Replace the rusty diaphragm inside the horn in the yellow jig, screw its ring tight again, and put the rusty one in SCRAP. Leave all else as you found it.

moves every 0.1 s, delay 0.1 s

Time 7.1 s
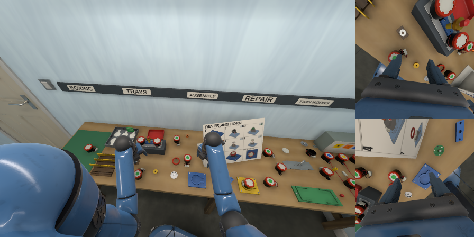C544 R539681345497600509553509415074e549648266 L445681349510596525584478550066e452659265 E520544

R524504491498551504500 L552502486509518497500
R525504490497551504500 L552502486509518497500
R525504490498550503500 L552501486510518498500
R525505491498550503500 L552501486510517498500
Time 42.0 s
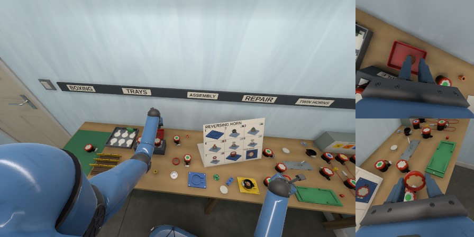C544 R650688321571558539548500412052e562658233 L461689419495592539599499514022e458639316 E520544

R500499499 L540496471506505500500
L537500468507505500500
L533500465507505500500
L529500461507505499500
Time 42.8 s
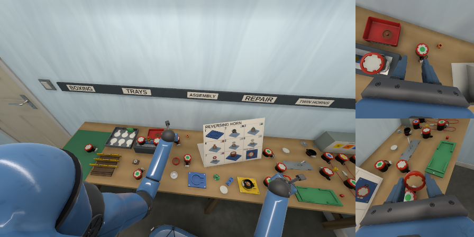C544 R650687321571558539548500412052e561658233 L489685388503581559600498498040e461656280 E520544

L505500452508507499500
L502500452508506500500
L500500452508505500500
L500502453509506499500
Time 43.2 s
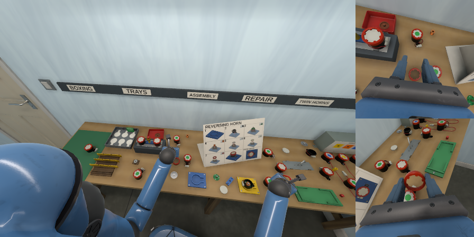C544 R650687321571558539548500412052e562658233 L492685366510572568599498488040e451659256 E520544

L501506454509507499500
L500514457506505500500
L499522461503502500500
L500530468501501500500
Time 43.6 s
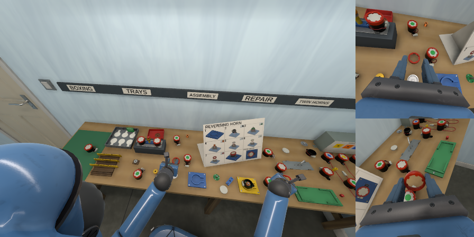C544 R650687321571558539548500412052e562658233 L492687346516563576598500479040e436654236 E520544

L500533475
L500529482
L500522488
L500512494
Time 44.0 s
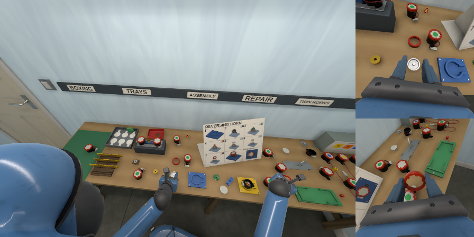C544 R650687321571558539548500412052e562658233 L492701334517563576598500478040e427651233 E520544

hold
hold
hold
hold
L502502508500500500481
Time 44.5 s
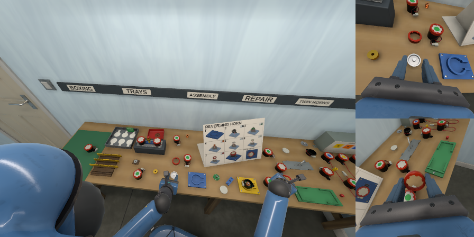C544 R650687321571558539548500412052e562658233 L492704332517563576598500478040e426651233 E520544

L504506516
L504508517
L504509514
L503511508
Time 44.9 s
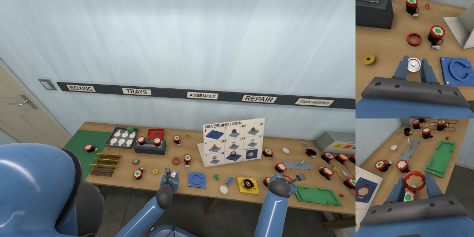C544 R650687321571558539548500412052e562658233 L493706338517563576598500478027e431653235 E520544

L500511502
L500506500
hold
hold
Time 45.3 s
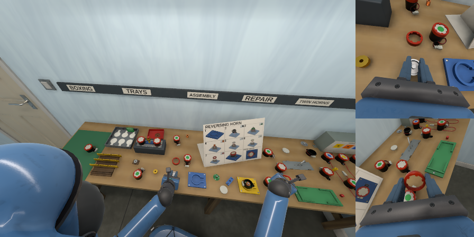C544 R650687321571558539548500412052e562658233 L494710340517563576598500478021e433654237 E520544

L500500500500500500487
hold
hold
hold
hold
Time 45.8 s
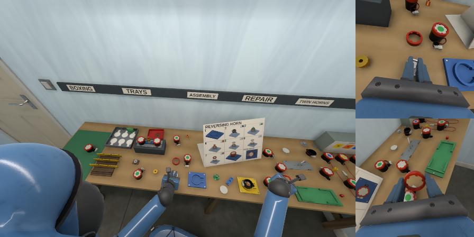C544 R650687321571558539548500412052e561658233 L494710340517563576598500478011e433654237 E520544

hold
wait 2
L499494500
L499486500
L500478500
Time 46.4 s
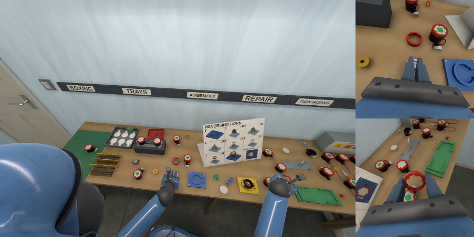C544 R650687321571558539548500412052e562658233 L494708340517563576598500478010e433654236 E520544

L503472500
L511467499
L520466497500501500500
L532476496500506500500
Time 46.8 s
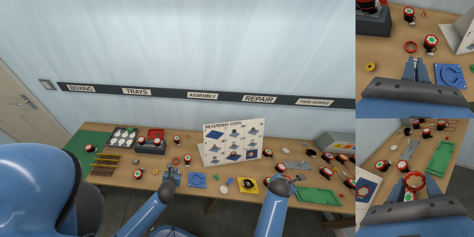C544 R650687321571558539548500412052e562658233 L497695339517563576598500478010e432653237 E520544

L542488495500511500500
L547496494500513500500
L550499492500512500500
L552499492500511500500
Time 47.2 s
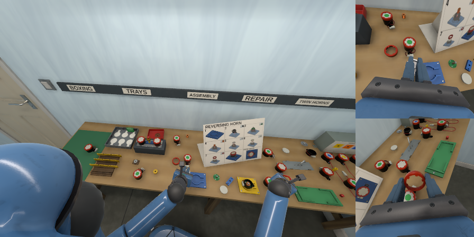C544 R650687321571558539548500412052e562658233 L516691337529563572593500463010e434656245 E520544

L552500492499511500500
L552500492499511500500
L551500492500511499500
L551500492500512499500
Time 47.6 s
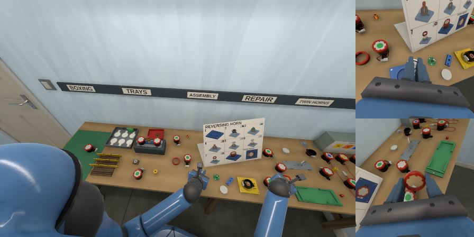C544 R650687321571558539548500412052e562658233 L540690333540563567586500448010e445658255 E520544

L551500492500511500500
L551499491500511500500
L551499491499512500500
L551500492499512500500
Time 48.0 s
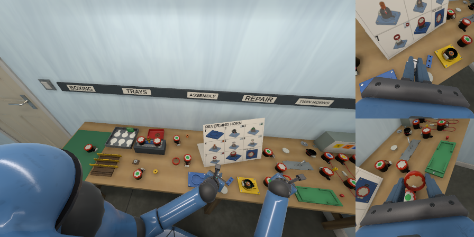C544 R650687321571558539548500412052e562658233 L563690330551563559575500434010e458659262 E520544

L550500492500512499500
L545501492500511499500
L539503493500509500500
L530506495500506500500
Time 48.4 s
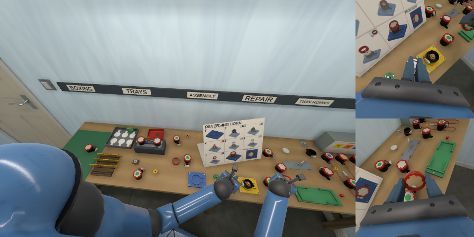C544 R650687321571558539548500412052e561658233 L584691326560563549563500422010e472656267 E520544

L520508496
L510505498
hold
hold
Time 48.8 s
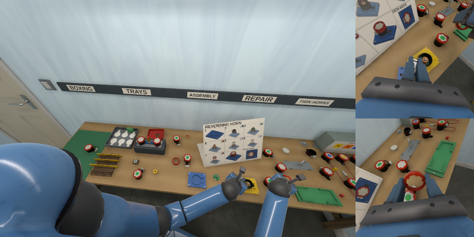C544 R650687321571558539548500412052e561658233 L592693325562563547560500420010e480654270 E520544

hold
L509501499
L519503498
L526504497
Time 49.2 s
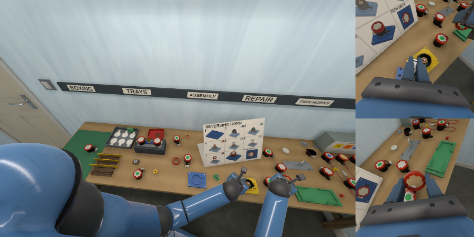C544 R650687321571558539548500412052e562658233 L595694325562563547560500420010e482654270 E520544

L528504497
L523504498
L515505498
L508507499
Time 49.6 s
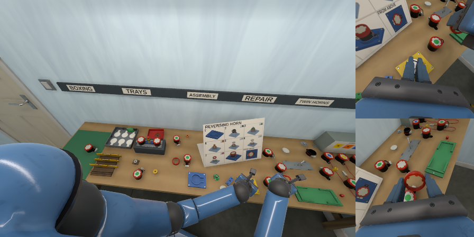C544 R650688321571558539548500412052e561658233 L605696324562563547560500420010e492649272 E520544

L504508499
L502507499
L500506500
L500505500
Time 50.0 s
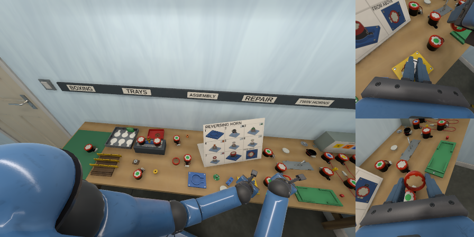C544 R650687321571558539548500412052e562658233 L607699324562563547560500420010e496647273 E520544

L500504500
L499503500
L499501500
hold
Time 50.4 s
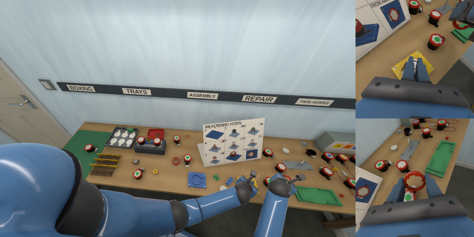C544 R650687321571558539548500412052e562658233 L607701324562563547560500420010e496647273 E520544

hold
L500501500500500500512
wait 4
L500500500
hold
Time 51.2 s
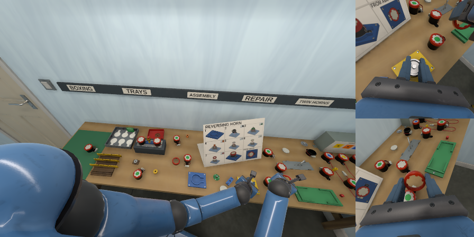C544 R650687321571558539548500412052e562658233 L607701324562563547560500420022e496647273 E520544

hold
L500493500
L498486499
L490483497
L478483495500499499540
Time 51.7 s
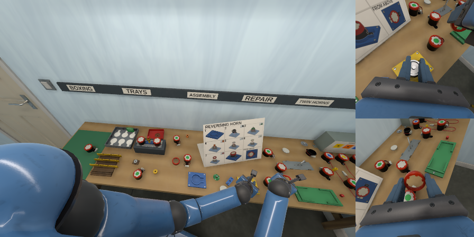C544 R650687321571558539548500412052e561658233 L607698324562563547560500420022e495648273 E520544

L464489492501498499540
L453497489502497499540
L449501488502497498540
L450503488501497497535
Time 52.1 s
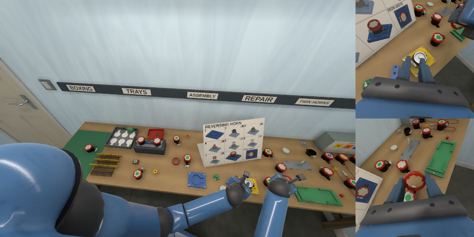C544 R650687321571558539548500412052e561658233 L592694320561562549562500422031e479655268 E520544

L453511489501498498500
L459518491501499499500
L470519494501499500500
L482518495
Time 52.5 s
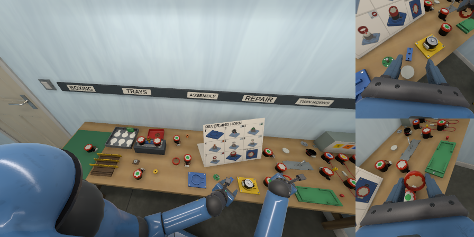C544 R650687321571558539548500412052e562658233 L571698315562559552565500424062e459659261 E520544

L492511497
hold
hold
hold
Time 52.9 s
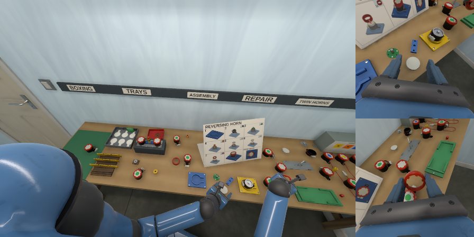C544 R650687321571558539548500412052e562658233 L566703314561559553565500424066e454659260 E520544

hold
hold
L504505505500500500492
L509510509
L510511508
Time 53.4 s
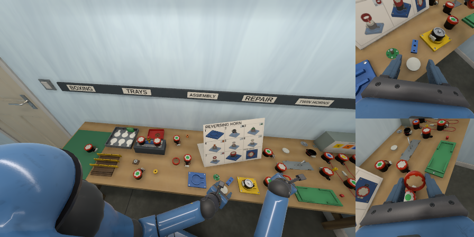C544 R650687321571558539548500412052e562658233 L568705315561559553565500424066e455659260 E520544

L507511506
L503510503
L500510500
L500506499
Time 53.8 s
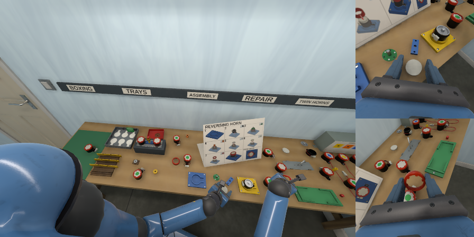C544 R650688321571558539548500412052e561658233 L570710317561559553565500424058e459659262 E520544

hold
hold
L500500500500500500483
hold
hold
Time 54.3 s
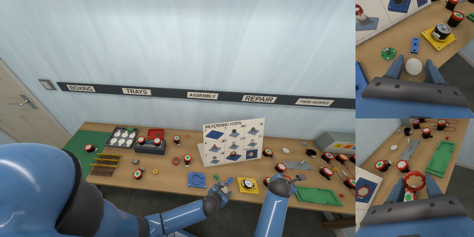C544 R650687321571558539548500412052e561658233 L570711317561559553565500424057e460659262 E520544

hold
hold
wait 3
L500493500
L500486500
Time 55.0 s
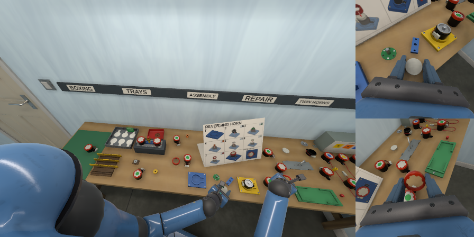C544 R650687321571558539548500412052e561658233 L570711317561559553565500424045e460659262 E520544

L501480500
L504474501
L514471503500501500500
L525471505500502500500
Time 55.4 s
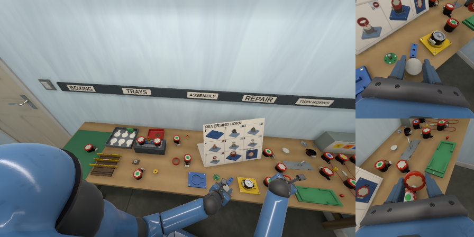C544 R650687321571558539548500412052e562658233 L571702317561559553565500424045e459659262 E520544

L535480507500503500500
L539492507500504500500
L533497506500503500500
L523498504500502500500
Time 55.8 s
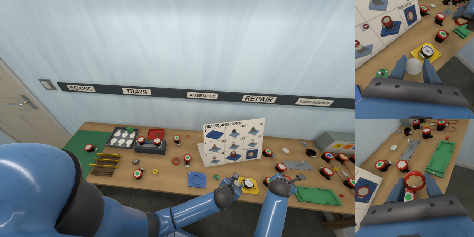C544 R650687321571558539548500412052e562658233 L585694320563559550562500421045e472657266 E520544

L512499502
hold
hold
hold
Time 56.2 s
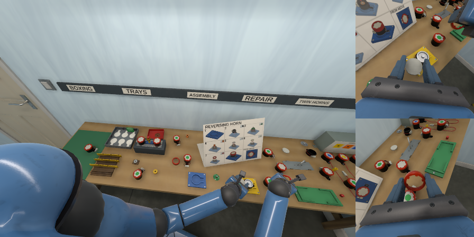C544 R650687321571558539548500412052e561658233 L592693322564559549560500420045e478655268 E520544

L509501501
L519503502
L526504503
L528504503
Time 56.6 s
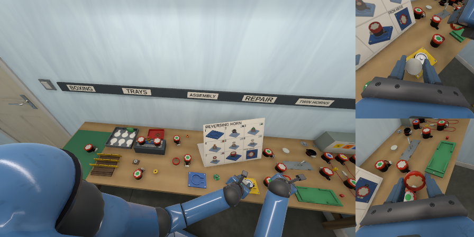C544 R650687321571558539548500412052e562658233 L596694322564559549560500420045e482654269 E520544

L523504502
L516505501
L509506501
L504508500
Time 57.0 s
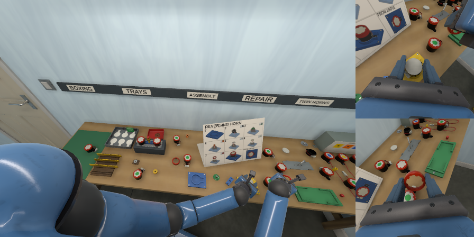C544 R650688321571558539548500412052e561658233 L606696323564559549560500420045e492649272 E520544

L501508500
L500506500
L500505500
L500504500
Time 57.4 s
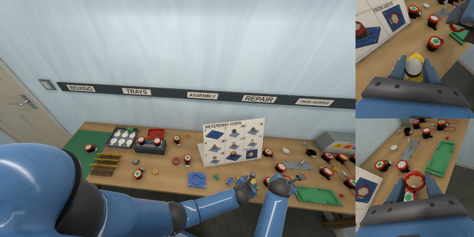C544 R650687321571558539548500412052e562658233 L607700323564559549560500420045e494648272 E520544

L500502500
hold
hold
L500500500500500500512
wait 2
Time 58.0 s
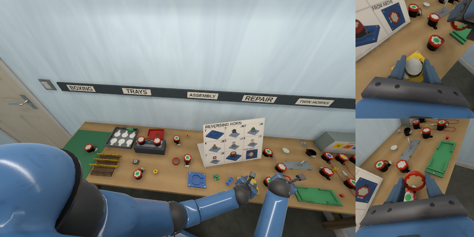C544 R650687321571558539548500412052e562658233 L607701323564559549560500420045e495648272 E520544

hold
hold
hold
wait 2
L500492500
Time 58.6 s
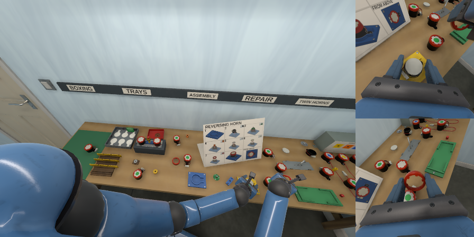C544 R650687321571558539548500412052e561658233 L607701323564559549560500420057e495648272 E520544

L498484500
L491477499
R499500500 L482475498500499500500
R495501498498500503500 L468481498500497500500
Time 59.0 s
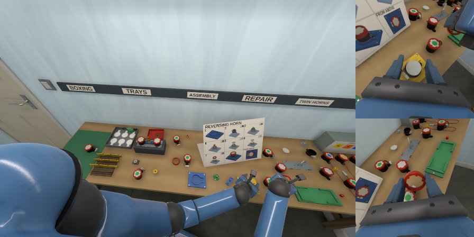C544 R650688321571558539548500412052e561658233 L605695323564559549560500420057e491649271 E520544

R490502496495499507500 L455488498500496500500
R485502494493498510500 L449492498500496499500
R480503492492498513500 L448494498500496499500
R478504492491497515500 L448494498500495500500
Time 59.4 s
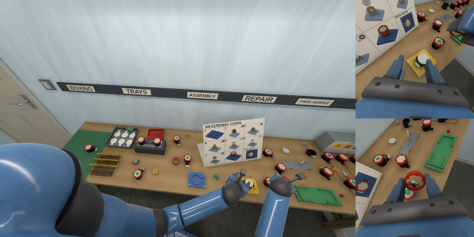C544 R646689319565567536550499413052e562658233 L588688322562559552564499423057e475656267 E520544

R478504492490497515500 L449494497501495500500
R478504491490497515500 L450495497501496500500
R477504491490497515500 L453495498500496500500
R477504491490498515500 L462496499500497500500
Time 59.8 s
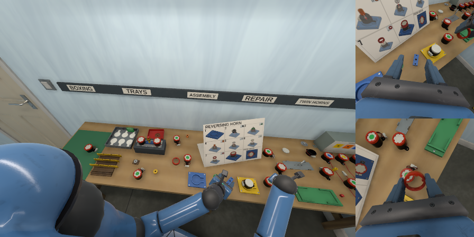C544 R636690315546584528554498416052e563658236 L565685321559558556569500428057e455659260 E520544

R477503491490498516500 L473497499500498501500
R478503490490497516500 L487499500
R478504490490497515500 L497500500500499500500
R478503491490497515500
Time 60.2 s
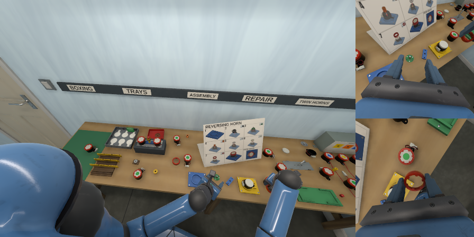C544 R626692311524596515558499418052e567657240 L553684320557559557571500430057e446658257 E520544

R479502492491497514500
R484501493493498511500
R488500495495499507500
R494500497497500504500
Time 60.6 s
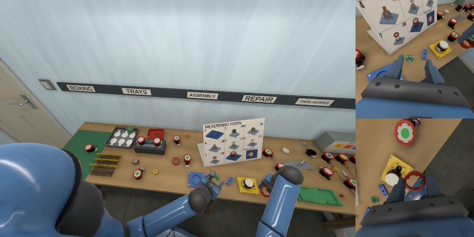C544 R617693307503600503561500421052e569655243 L552684320557559558572500430057e445658256 E520544

R498500499
hold
hold
R495500509500497500500
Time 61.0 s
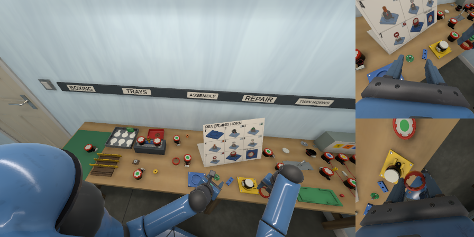C544 R615693306500600500561500421052e570655244 L552684320557559558572500430057e445658257 E520544

R488501518500494500500
R484501525500493500500
R483502528501492500500
R484503524501493500500
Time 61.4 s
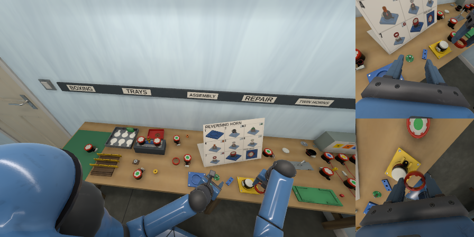C544 R611693314500600500567500426052e570654248 L552684320557559558572500430057e445658257 E520544

R488505519500494500500
R493509511
R497512505
R499513502501500500500
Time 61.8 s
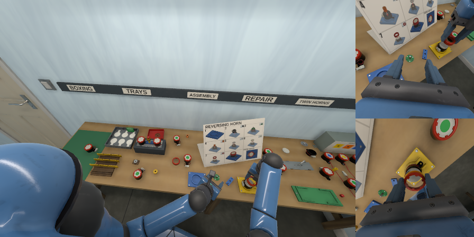C544 R605696322500600499573500432052e570653252 L552684320557559558572500430057e445658256 E520544

R499512500
R500509499
R500507500
R500507500
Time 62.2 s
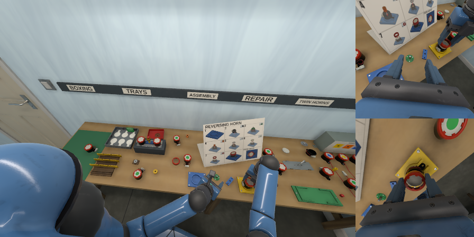C544 R605701322500600500573500432052e569653252 L552684320557559558572500430057e445658257 E520544

R500506500
R500503500
hold
hold
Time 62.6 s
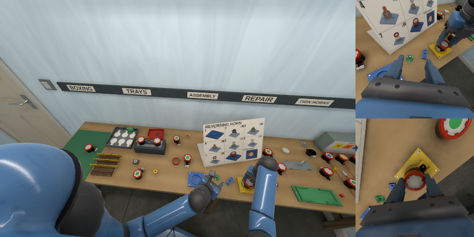C544 R605704323500600500573500432052e569653252 L552684320557559558572500430057e445658257 E520544

R500501500500510500500
R500501500500521500500
R500501500500535500500
R500501500500546500500
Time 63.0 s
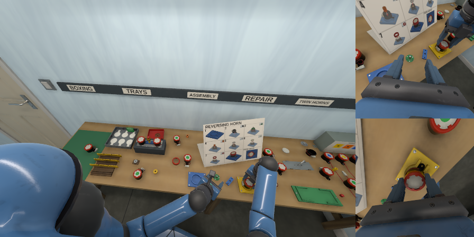C544 R605704323500600500556500417052e569653252 L552684320557559558572500430057e445658257 E520544

R500501500500551500500
R500501500500552500500
R499501500500552500500
R499501500500553500500
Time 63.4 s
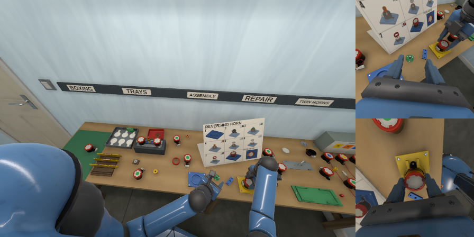C544 R605704323500600500482500402052e569653252 L552684320557559558572500430057e445658257 E520544

R500501500500553500500
R500501500500552500500
R500501501500552500500
R500501501500552500500
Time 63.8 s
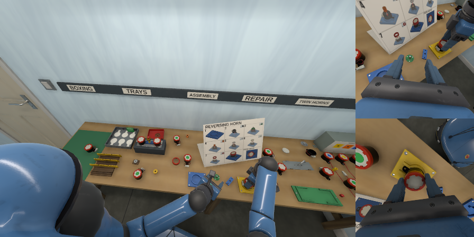C544 R605704322500600500417500444052e569653251 L553684320557559558572500430057e446658257 E520544

R500501501500552500500
R500501501501553500500
R500501501501553500500
R500501501500552500500
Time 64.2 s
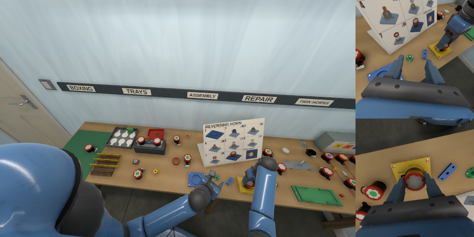C544 R605704322500600500402500520052e569653252 L552684320557559558572500430057e445658257 E520544

R500501501500552500500
R500501501501552500500
R501501500501553500500
R501501500500553500500
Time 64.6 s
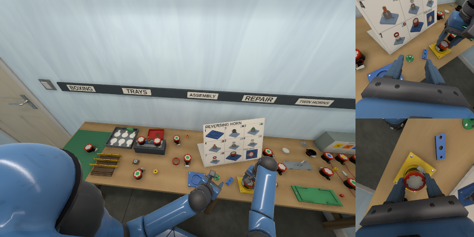C544 R605704322500600500446500584052e569653252 L553684320557559558572500430057e446658257 E520544

R500501500500552500500
R500501500500552500500
R500501500501552500500
R500501500500552500500
